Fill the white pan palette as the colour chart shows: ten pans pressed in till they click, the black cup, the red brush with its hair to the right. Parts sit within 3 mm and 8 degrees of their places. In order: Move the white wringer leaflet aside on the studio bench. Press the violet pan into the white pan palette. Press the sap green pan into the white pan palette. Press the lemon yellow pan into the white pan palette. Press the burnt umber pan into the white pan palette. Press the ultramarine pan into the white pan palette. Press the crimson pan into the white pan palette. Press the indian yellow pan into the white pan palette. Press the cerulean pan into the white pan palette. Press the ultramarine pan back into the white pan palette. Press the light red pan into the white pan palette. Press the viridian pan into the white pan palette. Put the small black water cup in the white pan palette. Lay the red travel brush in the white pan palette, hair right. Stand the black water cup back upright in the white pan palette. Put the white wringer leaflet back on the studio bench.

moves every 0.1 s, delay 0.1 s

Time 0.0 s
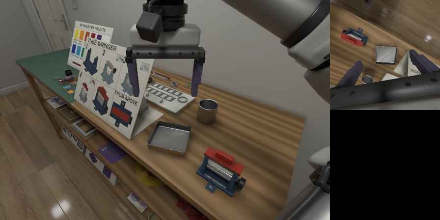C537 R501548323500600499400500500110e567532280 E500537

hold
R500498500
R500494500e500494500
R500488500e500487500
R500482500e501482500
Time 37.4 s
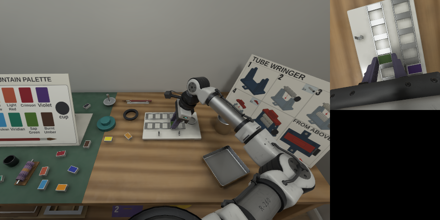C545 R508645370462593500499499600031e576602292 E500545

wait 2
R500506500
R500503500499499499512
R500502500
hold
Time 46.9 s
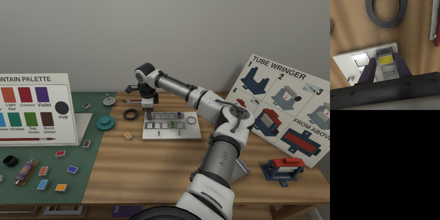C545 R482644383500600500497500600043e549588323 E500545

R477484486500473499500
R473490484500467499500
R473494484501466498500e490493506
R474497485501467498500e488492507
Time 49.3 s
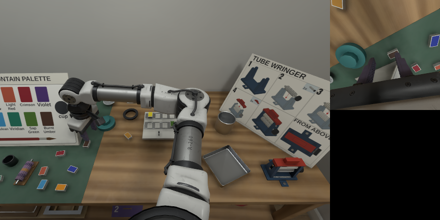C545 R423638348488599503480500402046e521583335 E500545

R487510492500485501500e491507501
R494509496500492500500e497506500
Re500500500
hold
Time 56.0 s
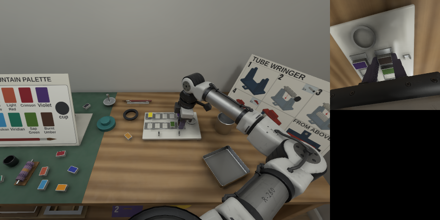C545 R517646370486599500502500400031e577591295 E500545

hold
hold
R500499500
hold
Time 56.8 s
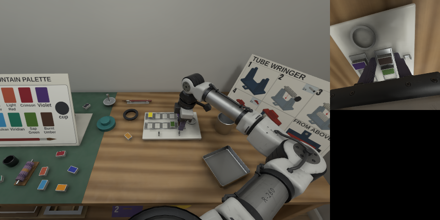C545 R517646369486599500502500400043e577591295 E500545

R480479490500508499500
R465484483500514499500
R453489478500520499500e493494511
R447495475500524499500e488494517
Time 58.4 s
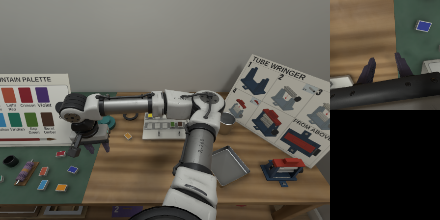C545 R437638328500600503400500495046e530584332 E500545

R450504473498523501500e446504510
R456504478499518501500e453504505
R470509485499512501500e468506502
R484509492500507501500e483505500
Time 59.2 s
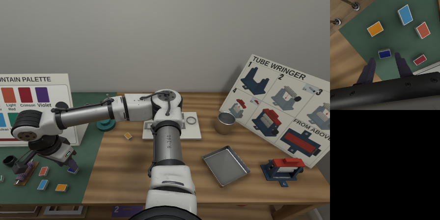C545 R414642316500600500405500530046e502586337 E500545

R500508501
R500516501
R501517501
R501513500
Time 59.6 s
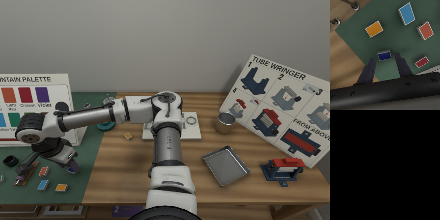C545 R414646316500600500405500530046e503588336 E500545

R500510500
R500508500
R500505500
hold
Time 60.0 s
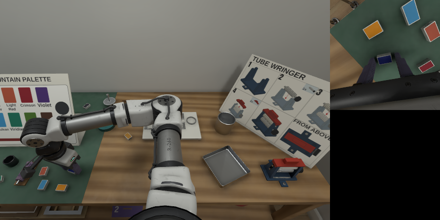C545 R415650316500600500405500530046e503590336 E500545

hold
R500500500500500500460
R500500500500500500460
R500500500500500500460
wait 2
R500500500500500500469
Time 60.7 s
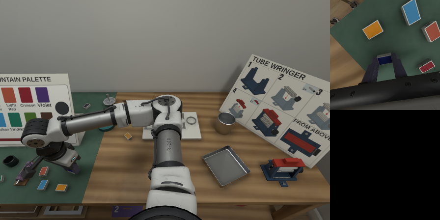C545 R415650316500600500405500530031e503591336 E500545

hold
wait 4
R501489500
R503479502500501500500e503488501
R514472510500507500500e516483501
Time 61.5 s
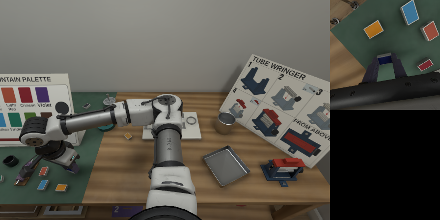C545 R415647316500600500405500530031e503590336 E500545

R526472520499513500500e529486499
R538480529499519500500e541492496
R545489535500523500500e548496492
R548496537500525500500e550498490
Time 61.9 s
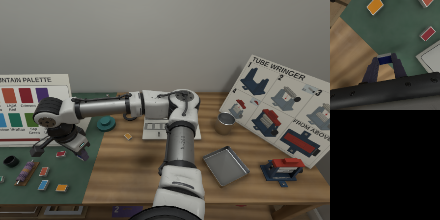C545 R427638326500600500413500550031e514585336 E500545

R549499537500527500500e547498487
R549501537500528500500e543501485
R549498538500529500500
R549500537500528499500
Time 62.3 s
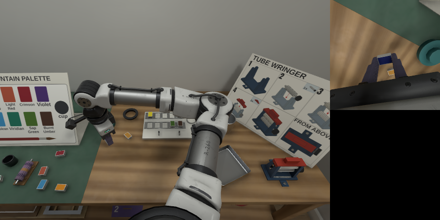C545 R448636342499600500440500580031e535584330 E500545

R549501536500528499500
R549501537500527500500e529498483
R548502536500524500500
R544504533501520500500
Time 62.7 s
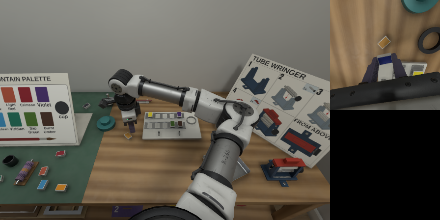C545 R468637358499600499477501597031e550584322 E500545

R537507528501516499500
R524512519500511499500
R512514509500506500500
R504510503
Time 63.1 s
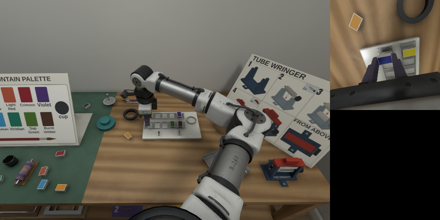C545 R482641368500600499498501600031e556586318 E500545

hold
hold
hold
R501503499e500497500
R501506499
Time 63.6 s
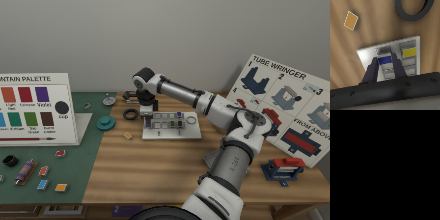C545 R482642369500600500499500600031e557588317 E500545

R501507499
R500507500
R500507500
R500507500
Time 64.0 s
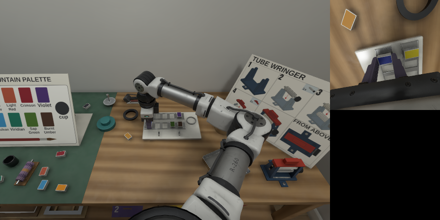C545 R482646369500600500499500600031e557589317 E500545

R500507500
R500509500
R500510500
hold
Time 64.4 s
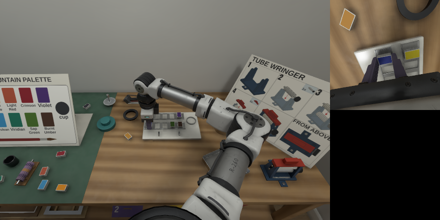C545 R482647369500600500499500600031e557590317 E500545

hold
R500505500
R500502500500500500512
hold
hold
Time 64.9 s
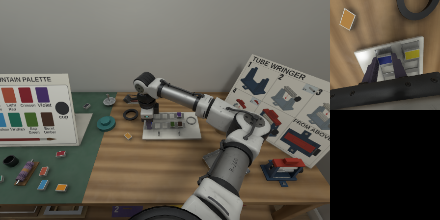C545 R483646369500600500499500600031e557589317 E500545

hold
hold
R500499500
hold
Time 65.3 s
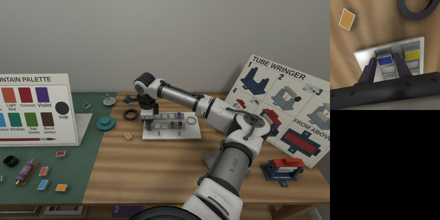C545 R482647369500600500499500600043e557590317 E500545

hold
hold
R499491499
R495482496500498500503
R483479486500491500500e494487506
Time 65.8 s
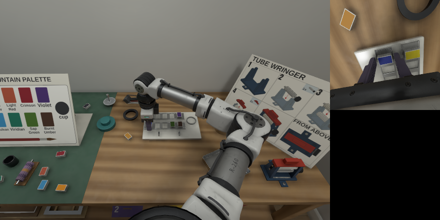C545 R482646368500600500499500600043e557589317 E500545

R470484475500484500500e489490509
R460490467500478500500e484493512
R456495462499473500500
R454498460499470500500
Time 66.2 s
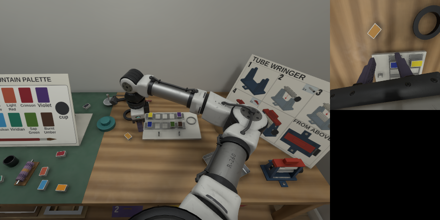C545 R471638359500600500478500597046e553585320 E500545

R454499461500468500500
R454501464500467500500e466498518
R453501468500467500500e462497518
R451500474499467500500e456497518
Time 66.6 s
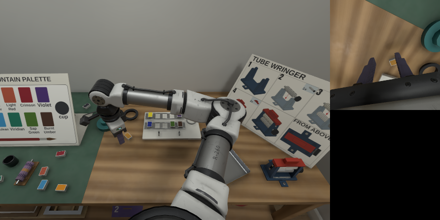C545 R452637343500600500436500577046e541584328 E500545

R448499479499467500500
R445500485500467500500
R443500490500468501500
R441501496500469500500e442497507
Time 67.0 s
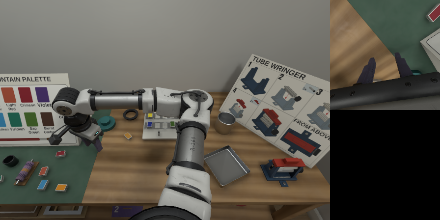C545 R430638333501600500407501537046e520584335 E500545

R440501500500470500500e441495504
R444503502500475501500e445497500
R452505503500480501500
R468507503501487501500
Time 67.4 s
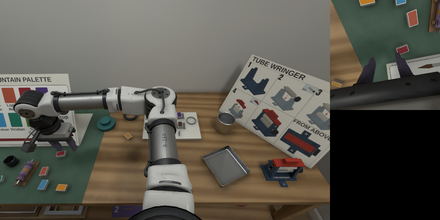C545 R405639332501600499400501494046e495583337 E500545

R483511501501493500500
R494508502500497500500
R498503501
hold
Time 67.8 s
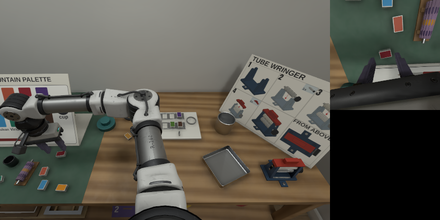C545 R396642333501600500402501480046e486585335 E500545

hold
R500508501
R500516501
R500518501
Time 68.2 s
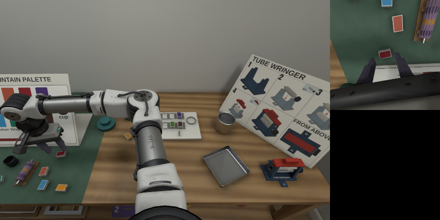C545 R396643333500600500402500481046e486585335 E500545

R500514501
R500510500
R500508500
Re501499500
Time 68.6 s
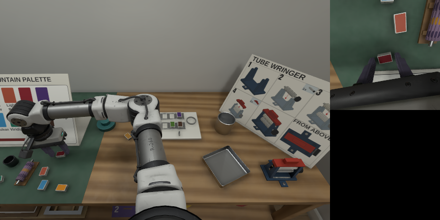C545 R396649333500600500402500481046e486589335 E500545

hold
hold
R500500500501500500460
R500500500500500500460
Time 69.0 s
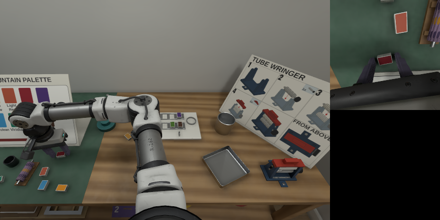C545 R396651333500600500402500481046e486589335 E500545

R500500500500500500460
hold
R500500500500500500463
hold
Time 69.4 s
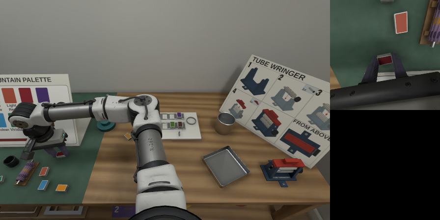C545 R396651333500600500402500481032e486589335 E500545

hold
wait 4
R501489500
R504478500500502500500
R518472501500507500500e519484504
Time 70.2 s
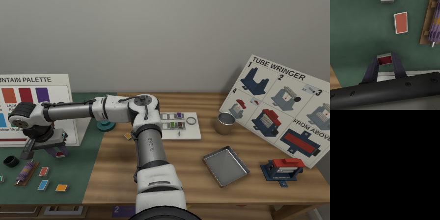C545 R396649333500600500402500481031e486589335 E500545

R534472503500512500500
R549479505500517500500
R558489505500520500500
R562497506499522500500e562501496
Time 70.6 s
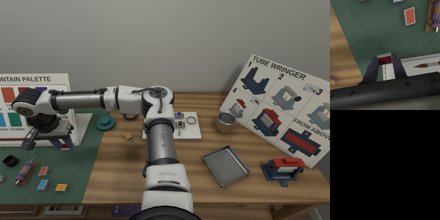C545 R409638334500600501400500497031e499583337 E500545

R563500507499524500500e563499491
R563501508499526500500e560500487
R562501511500527499500e559503483
R561501516500527499500e553504480
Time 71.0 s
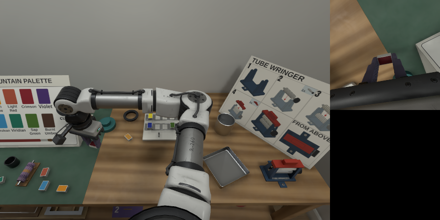C545 R435638337499600500405499532031e526584333 E500545

R559499522500528500500e550501477
R557500526499528500500e545501476
R554500531500528500500e538499477
R552501535500528499500e530499480
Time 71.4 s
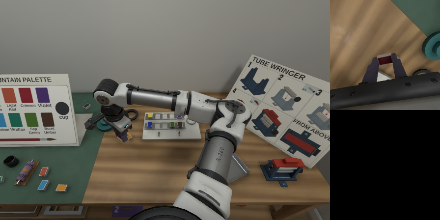C545 R460638346499600500426499567031e548585324 E500545

R550500537500527499500e525498482
R549499538500526500500
R549500539500525500500
R549501539500523500500
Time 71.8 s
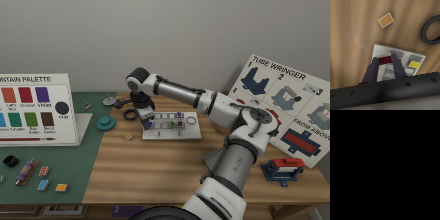C545 R481637362500600500458500591031e559584316 E500545

R549502537501521499500e510498491
R545504534501518499500e506496495
R538507530501515500500
R525512520501510500500
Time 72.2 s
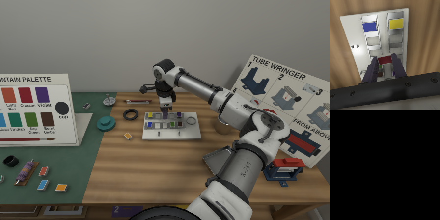C545 R502638378500600500489500599031e563584312 E500545

R513514510500505499500
R504510503500502499500
R500504501
hold
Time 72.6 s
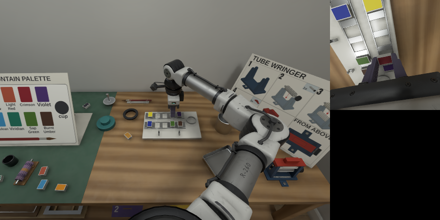C545 R509642384500600500499500600031e563586312 E500545

hold
R499501501
R498502503500499500500
R498502502
R499502501
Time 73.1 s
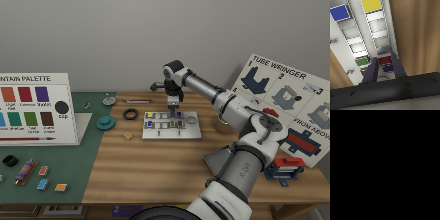C545 R508643384500600500499500600031e563586312 E500545

R500504500
R500506500
R500507500
R500507500
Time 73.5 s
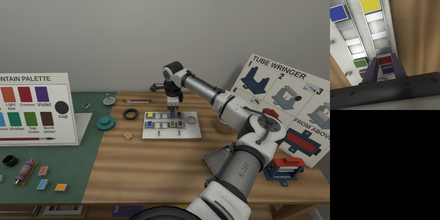C545 R508644384500600500498500600031e563587312 E500545

R500507500
R500508500
R500509500
hold
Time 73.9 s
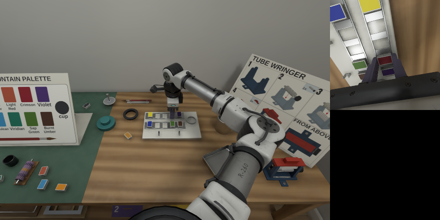C545 R508646385500600500498500600031e563588313 E500545

hold
R500505500
R500503500500500500512
R500502500
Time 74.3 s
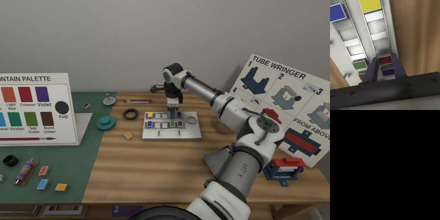C545 R508646385500600500498500600031e563588312 E500545

hold
hold
hold
hold
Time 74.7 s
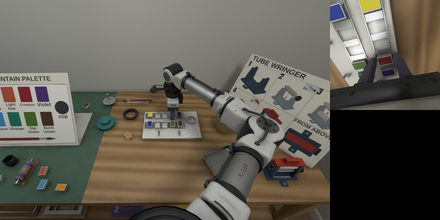C545 R508646384500600500498500600043e563588312 E500545

hold
hold
R498491499500499500500e501493499
R495481496500498500503e501488500
R484478486500495500500e502488499
